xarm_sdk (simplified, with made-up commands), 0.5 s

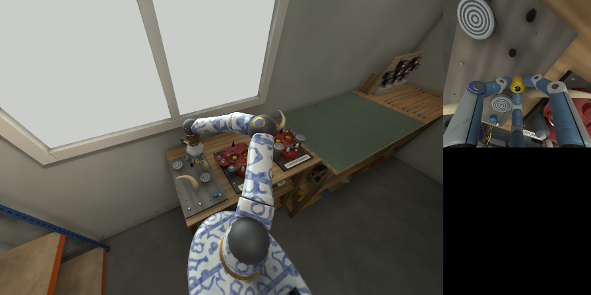R 548 -28 939, 1 0 -100, -6 -100 0, 23, tips 0 -19 146, 17 10 146, -17 10 146. Base. Camera 10 112 1612, 60 -34 -72, -49 -87 0
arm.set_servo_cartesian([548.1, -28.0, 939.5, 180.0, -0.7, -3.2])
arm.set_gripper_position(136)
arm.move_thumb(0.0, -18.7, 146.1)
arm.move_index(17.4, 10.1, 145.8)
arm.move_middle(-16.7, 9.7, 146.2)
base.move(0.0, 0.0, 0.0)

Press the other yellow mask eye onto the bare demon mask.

arm.set_servo_cartesian([526.3, -103.5, 996.8, 180.1, -0.3, -4.6])
arm.set_gripper_position(47)
arm.move_thumb(0.0, -11.3, 143.1)
arm.move_index(7.2, 4.7, 141.1)
arm.move_middle(-6.8, 4.3, 141.4)
